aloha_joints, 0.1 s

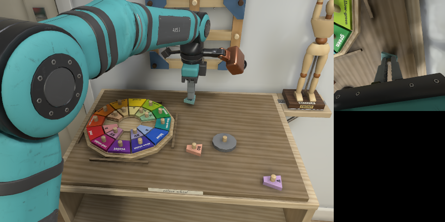R joints 14 20 88 0 72 76, 821 -189 53, 0 0 -100, 100 0 0, 10. Camera 81 -276 541, 78 18 -60, 20 -98 -4
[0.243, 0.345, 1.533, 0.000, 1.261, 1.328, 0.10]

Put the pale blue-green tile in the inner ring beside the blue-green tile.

[0.241, 0.318, 1.509, 0.000, 1.312, 1.251, 0.00]
